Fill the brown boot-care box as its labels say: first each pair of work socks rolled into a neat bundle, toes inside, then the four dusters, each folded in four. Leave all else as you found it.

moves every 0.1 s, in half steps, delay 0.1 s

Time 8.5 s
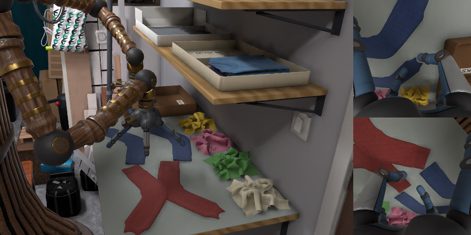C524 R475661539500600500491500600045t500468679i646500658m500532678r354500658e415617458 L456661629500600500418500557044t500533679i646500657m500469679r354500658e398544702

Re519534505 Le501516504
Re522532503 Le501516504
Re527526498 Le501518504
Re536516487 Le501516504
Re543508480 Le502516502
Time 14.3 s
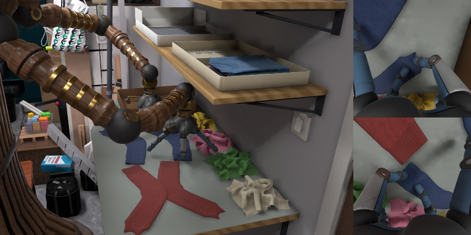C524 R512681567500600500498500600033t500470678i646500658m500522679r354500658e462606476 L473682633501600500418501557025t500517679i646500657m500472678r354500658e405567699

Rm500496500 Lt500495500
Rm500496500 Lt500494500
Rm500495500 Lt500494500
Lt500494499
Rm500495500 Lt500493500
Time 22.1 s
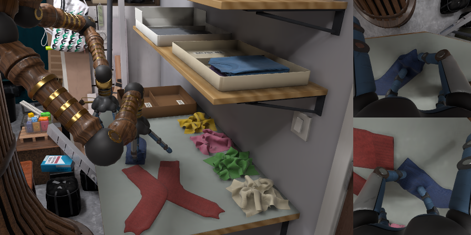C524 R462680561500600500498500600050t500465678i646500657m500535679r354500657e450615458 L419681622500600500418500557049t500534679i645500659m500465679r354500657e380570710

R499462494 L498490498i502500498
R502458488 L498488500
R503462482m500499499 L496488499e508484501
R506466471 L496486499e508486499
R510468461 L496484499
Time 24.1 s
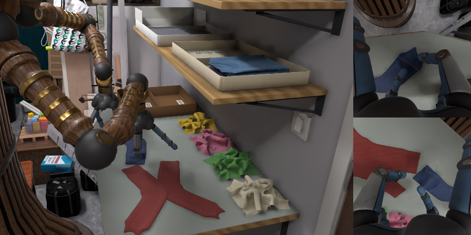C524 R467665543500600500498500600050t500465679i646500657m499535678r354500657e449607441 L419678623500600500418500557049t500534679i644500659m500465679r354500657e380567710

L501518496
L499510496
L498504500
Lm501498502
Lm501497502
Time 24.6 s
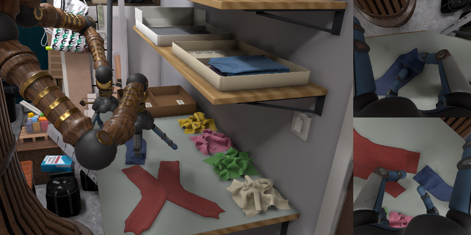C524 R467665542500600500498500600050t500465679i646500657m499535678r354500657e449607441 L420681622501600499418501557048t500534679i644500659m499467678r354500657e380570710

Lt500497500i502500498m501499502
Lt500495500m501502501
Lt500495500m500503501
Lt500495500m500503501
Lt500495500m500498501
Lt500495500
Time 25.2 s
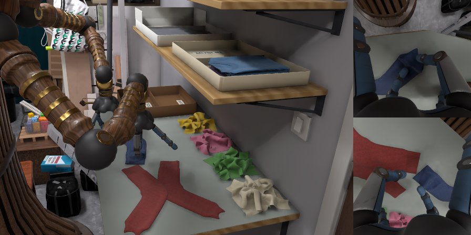C524 R467665542500600500498500600050t500465679i646500657m499535678r354500657e449607441 L420681622501600499418501557040t500528679i643500660m499469678r354500657e380570710

Lt500495500
Lt500495500
Lt500495500
Lt500495500
Lt500495500
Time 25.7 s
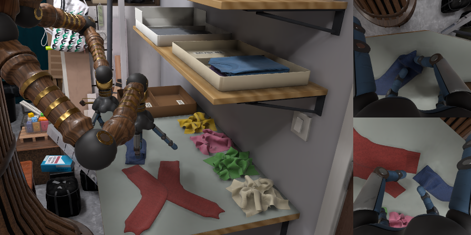C524 R467665542500600500498500600050t500465679i646500657m499535678r354500657e449607441 L420681622501600499418501557033t500521679i643500660m499468678r354500657e380570710

Lt500495500
Lt500494500
Lt500494500
Lt500494500
Lt500494500
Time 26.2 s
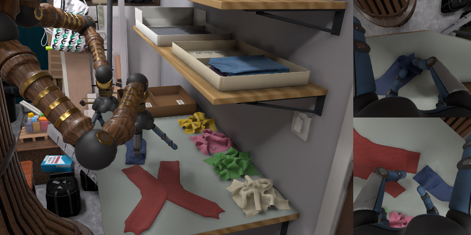C524 R467665542500600500498500600050t500465679i646500657m499535678r354500657e449607441 L420681622501600499418501557025t500512679i643500660m499468678r354500657e380570710

Lt500494500
Lt500494500
Lt500493500
Lt500489493i501500499m501514494r503500503
Lt500480485i497500502m501529485r507500506
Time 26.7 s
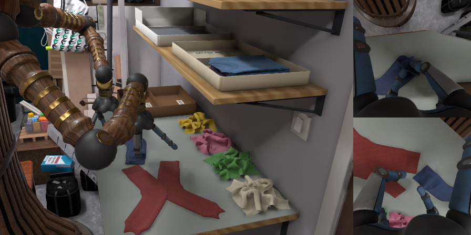C524 R467665542500600500498500600050t500465679i646500657m499535678r354500657e449607441 L420681622501600499418501557016t500503680i643500660m499468678r354500657e380570710

Lt500475478i494500505m500539476
Lt500480483i492500506m500532480r508500506
Li494500504m500531481r508500506
Li495500503r508500506
Li499500501r508500505
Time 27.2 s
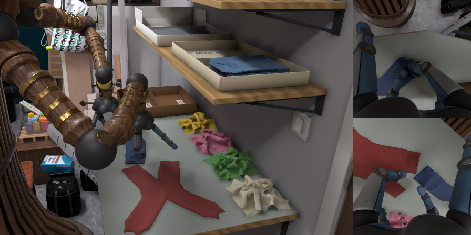C524 R467665543500600500498500600050t500465679i646500657m499535678r354500657e449607441 L420682622500600500418500557001t500497674i629500671m500477674r364500666e380570709

Li502500499r508500505
Lr508500505
Lr508500505
Lr509500505
Lr506500503
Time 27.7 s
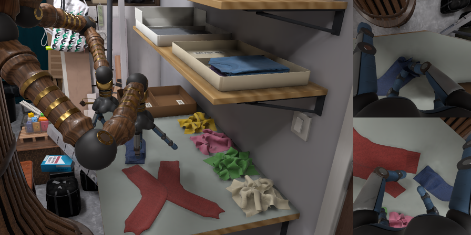C524 R467665543500600500498500600050t500465679i646500657m499535678r354500657e449607441 L420682622500600500418500557001t500497674i629500671m500477674r376500674e381570709

Lr504500502
Lr503500501
Lr503500501
Lr503500501
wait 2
L500490498505500507500
L503482496510500514500
L507480493512500516500
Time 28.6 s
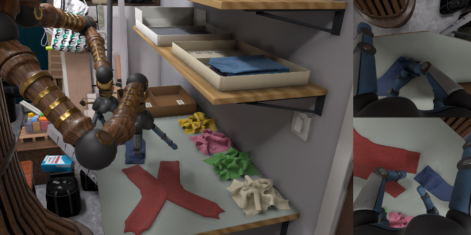C524 R467665543500600500498500600050t500465679i646500657m499535678r354500657e449607441 L420681622498600501418498557001t500497674i629500671m500477674r384500677e383569709

L507478491510500516500
L507478491510500514500
L512480490512500514500
L514482488512500516500
L514482486510500516500
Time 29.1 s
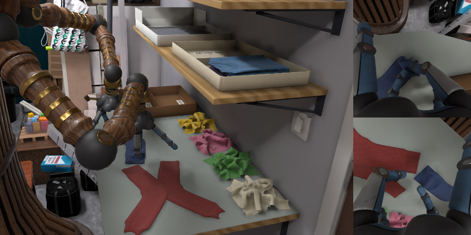C524 R467665543500600500498500600050t500465679i646500657m499535678r354500657e449607441 L422675621484598511419480556001t500497675i629500671m500477674r384500677e398567702

L516486486510500514500
L516488486510500514500
L516490486510500516500
L518492487512502516500e557498456
L518494485512502514500e555498456
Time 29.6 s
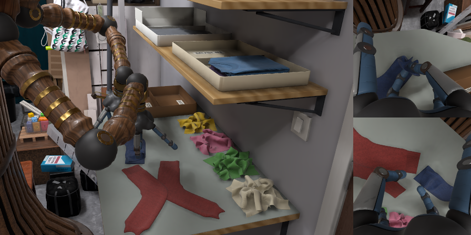C524 R467665542500600500498500600050t500465679i646500657m499535678r354500657e449607441 L427672618470593520423464553001t500498675i629500671m500477674r384500677e413567693

L518496485510500514500
L516500486510500516500
L516502486510500514500
L516504486510500514500
L514506488510500514500
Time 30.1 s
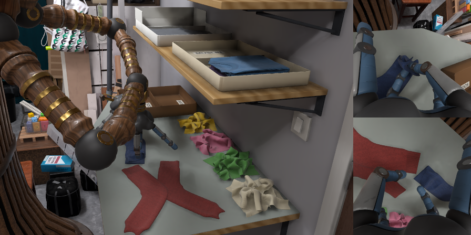C524 R467665542500600500498500600050t500465679i646500657m499535678r354500657e449607441 L432671614457585530430448549001t500498675i629500671m500477674r384500677e425568681

L514508490512500514500
L512510490512500514500
L509514491510500514500
L507516493510500514500
L505516495510502514500
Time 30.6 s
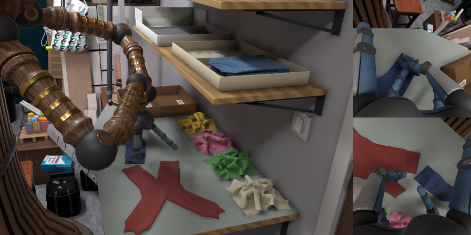C524 R467665542500600500498500600050t500465679i646500657m499535678r354500657e449607441 L435673612446575538439434543001t500498675i629500671m500478674r384500677e434573669

L503516496508502513500
L500510498505500507500
hold
L498500502500500500500
hold
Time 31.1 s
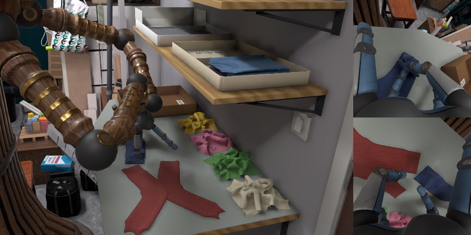C524 R467665542500600500498500600050t500465679i646500657m499535678r354500657e449607441 L436676611439567542445426538001t500498675i629500671m500478674r384500677e437577661

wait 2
Lt500480484m500528482r499500500
Lt500494493i505500496m500520490r490500495
Lt500515501i506500496m500506500r483500491
Lt500525504i513500490m500496505r479500487
Lt500525504i514500489m500492506r482500488
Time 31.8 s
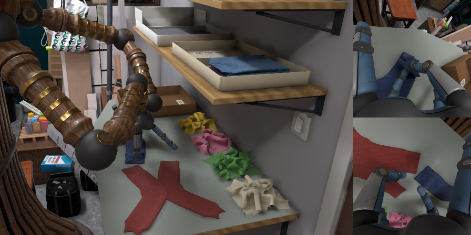C524 R467665542500600500498500600050t500465679i646500657m499535678r354500657e449607441 L436676611439567542445426539002t500503675i632500669m500481674r376500673e437577661

L498498500t500518503i508500493r486500489
Lt500506501i505500495m500495502r491500492
Li504500496
Li503500497m500496501
Lt500499500i503500497
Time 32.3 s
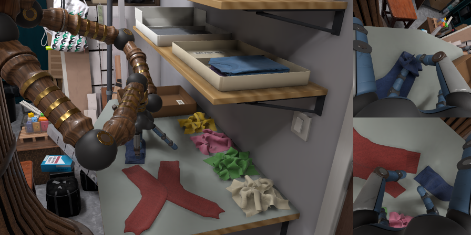C524 R467665542500600500498500600050t500465679i646500657m499535678r354500657e449607441 L436676611439567542445426539031t500527679i641500662m500476678r356500658e437577661

Li503500497m500495501
Li503500497
Li503500497
Lm501495502
L500498498t500504500i503500497m501490502
L509490493t500509500i504500496m501484502e512492486
L514484488i505500496m500483502
L514482490500500498500i506500495m500485501
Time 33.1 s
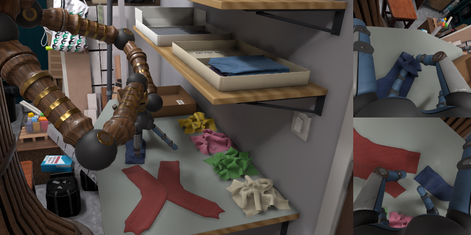C524 R467665542500600500498500600050t500465679i646500657m499535678r354500657e449607441 L437676611439567542445426539035t500528679i637500665m500473678r354500657e438576660

L507482495497500495500m500489501
L500482498492500487500i505500496m500494500
L493482503485500480500i505500496m500503500
L489482506482500475500i505500496m500508499
L489484508482500473500i503500497m500509499
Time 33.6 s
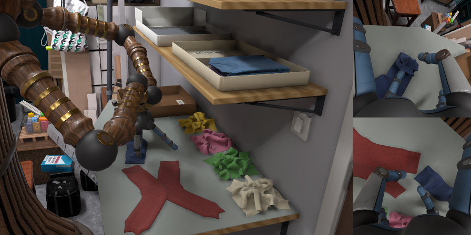C524 R467665542500600500498500600050t500465679i646500657m499535678r354500657e449607441 L439671609446575538439434543059t500535679i643500661m500456680r354500657e436572666

L487486508482500473500
L486490510480500473500e450478565
L484494510480498473500
L482496509480498475500
L482498511482500475500
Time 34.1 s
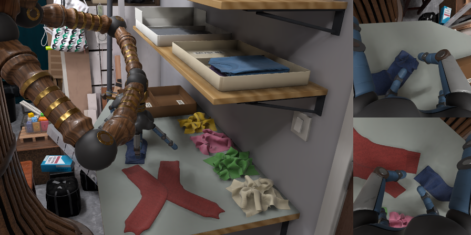C524 R467665542500600500498500600050t500465679i646500657m499535678r354500657e449607441 L437669610469592523424461553050t500535679i645500658m500465679r354500657e423565684

L482498513482500473500
L480500513482500475500
L480500511483500477500
L480500511485500480500
L482502511487500480500
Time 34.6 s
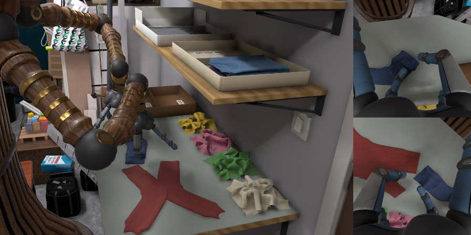C524 R467665542500600500498500600050t500465679i646500657m499535678r354500657e449607441 L433669613492600506419490557050t500535679i646500658m500465679r354500657e402565701

L482502511487500480500
L482502509488500484500
hold
L498500500498500498500
L500498498
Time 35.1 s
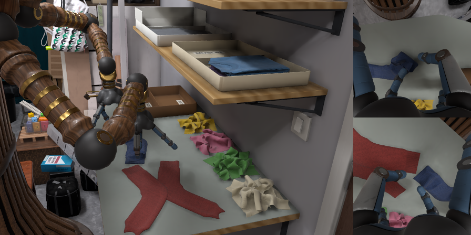C524 R467665543500600500498500600050t500465679i646500657m499535678r354500657e449607441 L429670616507600495419509557050t500535679i646500658m500465679r354500657e384566709

hold
hold
hold
L503500496495498491500t500496500m500504500e485500506
L509502493488498484500t500493497i498500501m500509496r501500502
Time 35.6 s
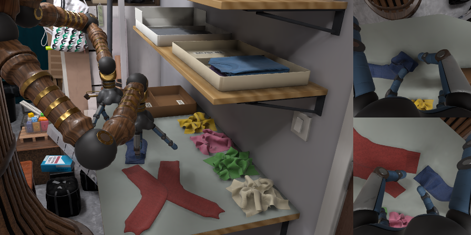C524 R467665543500600500498500600050t500465679i646500657m499535678r354500657e449607441 L430669616508600494419510557050t500535679i646500658m500465679r354500657e384566709

L509504493485498480500t500498500i501500500m500501500r499500500
L509506493485498476500t500496498i500500501m500506498r501500501
L507510493484498473500t500488495i497500503m500516493r505500504
L507512493482500475500t500499500i500500501m500501500r501500500
L505518493487500482500t500493498i497500502m500509496r500500499
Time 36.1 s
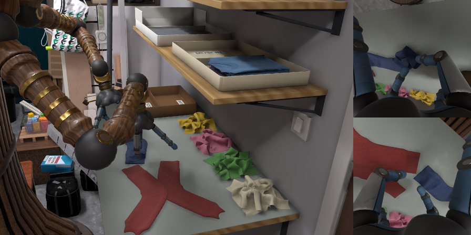C524 R467665543500600500498500600050t500465679i646500657m499535678r354500657e449607441 L433672613529594480422535553026t500524675i643500660m500478674r360500663e366572712

L503524494493500491500t500508504i504500496m500490505r495500496
L503528494499500496500i503500497
L503528496
L500516498r495500496
hold
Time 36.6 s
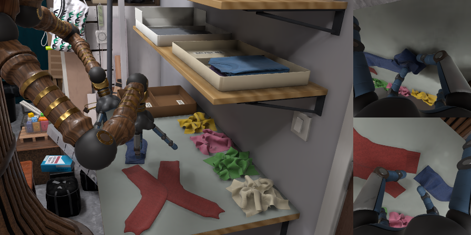C524 R467665543500600500498500600050t500465679i646500657m499535678r354500657e449607441 L435678612535591476425542551040t500530679i645500658m500471678r357500660e357580711

hold
Lr497500498
hold
Lr498500498
Lt500499500r499500499
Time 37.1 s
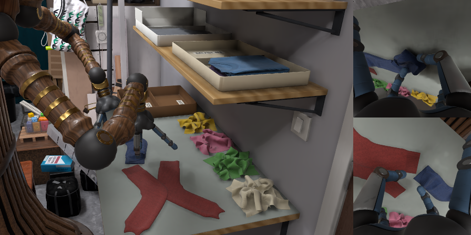C524 R467665543500600500498500600050t500465679i646500657m499535678r354500657e449607441 L435679612535591476425542551041t500531679i646500658m500470678r355500658e357580711

L498500498t500495500m500504500
L501502496
Lt500495500
L500500498t500495500m500504500
L500502498t500495500m500504500
L501502496t500495500m500504500
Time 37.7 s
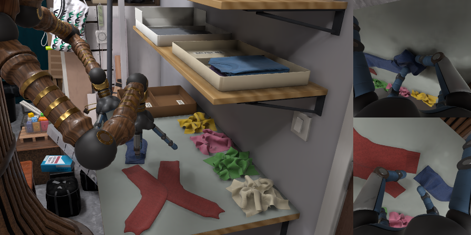C524 R467665543500600500498500600050t500465679i646500657m499535678r354500657e449607441 L435679612535591476425542551031t500525679i646500658m500474678r354500657e357581711

L501502496t500495500m500504500
L503500496t500495500m500504500
L503500496t500495500m500504500
L500502498t500495500m500505500
L500502498t500495500m500505500
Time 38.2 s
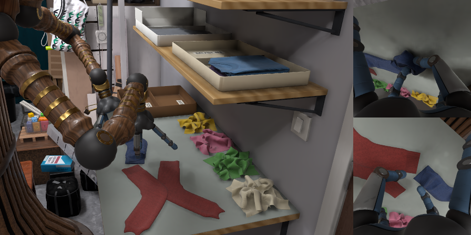C524 R467665543500600500498500600050t500465679i646500657m499535678r354500657e449607441 L436680612535591476425542551018t500517679i646500658m500480679r354500657e358582711

L501500496t500495500m500505500
L501500496t500495500m500505500
L501502496t500494500m500506500
L501502496t500494499m499506499
L500502498t500493500m499507499
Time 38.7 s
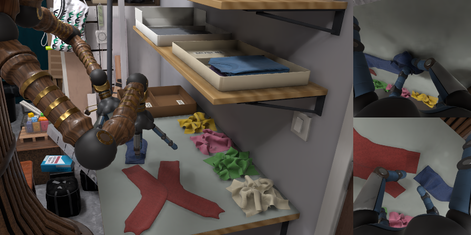C524 R467665543500600500498500600050t500465679i646500657m499535678r354500657e449607441 L437681611535591476425542551006t500510680i646500658m501485680r354500657e359583710

L500502498t500495498m499506497
Lt500485491i496500503m499523487r504500504
Lt500474482i493500506m499539473r507500506
Lt500467476i492500506m499546464r507500506
Li492500506r508500506
